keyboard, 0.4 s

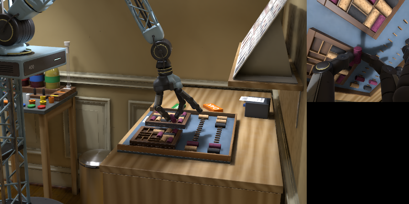R 85 527 1656, 18 98 2, 95 -17 27, 15, tips 0 -21 176, 30 110 168, 0 17 178, -30 111 167. Camera 616, 0 27 96, 100 -1 0

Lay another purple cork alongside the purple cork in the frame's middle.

> a60 f6 s60 i2 e23 l1 x15 ring 0 -3 1
